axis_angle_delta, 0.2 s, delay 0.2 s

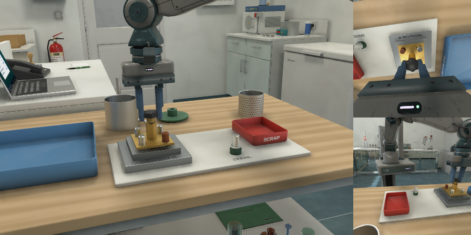R 656 184 113, 0 0 -100, 30 95 0, 30. Base. Camera 24 495 333, 81 -49 -31, -53 -85 -3

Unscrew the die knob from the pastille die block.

position: 0.0 0.1 0.1; rotation: -0.01 0.01 1.00 1.5; gripper: 4.4
base: 0.0 0.0 0.0
